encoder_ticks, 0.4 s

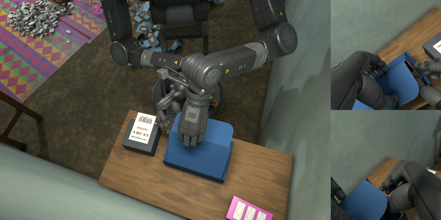R joints 32 1 -62 90 -36 -106 149, 508 -25 145, 81 10 -58, 13 -99 1, 7, tips 16 33 125, 20 55 127, 4 56 125, -12 53 121, -27 52 110. L joints 57 16 -52 91 38 -90 34, 526 40 203, -12 4 -99, -94 30 13, 53, tips 16 -13 124, 21 -81 125, 4 -81 125, -13 -82 121, -28 -83 109. Torso joints 379. Base. Camera 763 60 865, -41 -13 -90, -4 99 -13
2415,2054,1346,3072,1636,843,3739,7,16,33,125,20,55,127,4,56,125,-12,53,121,-27,52,110,2697,2235,1461,3087,2477,1019,2440,53,16,-13,124,21,-81,125,4,-81,125,-13,-82,121,-28,-83,109,379,0,0,2048

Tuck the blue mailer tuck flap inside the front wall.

2409,2168,1329,3220,1700,895,3609,47,15,15,124,20,77,125,4,77,125,-12,76,122,-28,77,109,2696,2235,1461,3086,2476,1020,2440,52,15,-14,124,22,-80,126,4,-81,125,-13,-82,121,-28,-84,109,379,0,0,2048
